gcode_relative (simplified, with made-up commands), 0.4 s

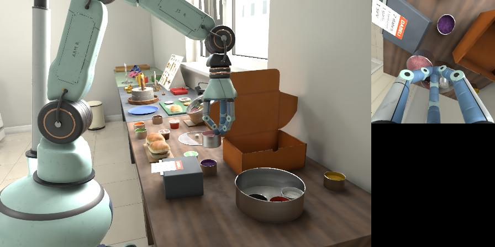R 339 -208 172, -10 -13 -99, 94 -35 -5, 0, tips 0 -8 146, 5 2 145, -1 4 144. Base. Camera -127 -826 444, 47 83 -30, 86 -51 -5

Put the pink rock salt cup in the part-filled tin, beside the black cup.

G91 G1 X14.9 Y-90.7 Z-6.5 A0.2 B0.4 C-18.4 S15.7
